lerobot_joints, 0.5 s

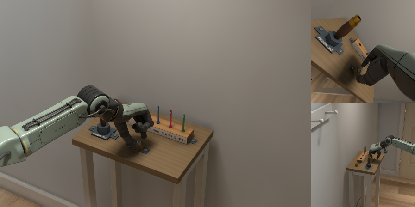R joints 26 12 83 0 -49 -28, 633 -277 40, 6 -35 -93, 99 -7 9, 20, tips 20 28 149, 20 82 150, 8 52 90, -14 48 80. Torso joints 712. Camera -495 -789 1044, 76 31 -58, 38 -92 1
{"j1.pos": 26.3, "j2.pos": 11.8, "j3.pos": 83.4, "j4.pos": -0.3, "j5.pos": -48.9, "j6.pos": -28.1, "grip.pos": 17, "thumb_x.pos": 19.7, "thumb_y.pos": 28.2, "thumb_z.pos": 149.0, "index_x.pos": 20.1, "index_y.pos": 81.6, "index_z.pos": 150.0, "middle_x.pos": 8.4, "middle_y.pos": 52.4, "middle_z.pos": 89.6, "ring_x.pos": -13.8, "ring_y.pos": 48.3, "ring_z.pos": 79.8, "t1.pos": 712.2}

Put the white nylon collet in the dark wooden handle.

{"j1.pos": 26.3, "j2.pos": 11.8, "j3.pos": 82.1, "j4.pos": -0.3, "j5.pos": -47.5, "j6.pos": -28.1, "grip.pos": 6, "thumb_x.pos": 19.8, "thumb_y.pos": 37.6, "thumb_z.pos": 149.0, "index_x.pos": 21.0, "index_y.pos": 73.2, "index_z.pos": 150.0, "middle_x.pos": 8.3, "middle_y.pos": 52.5, "middle_z.pos": 89.6, "ring_x.pos": -13.8, "ring_y.pos": 48.3, "ring_z.pos": 79.8, "t1.pos": 712.2}
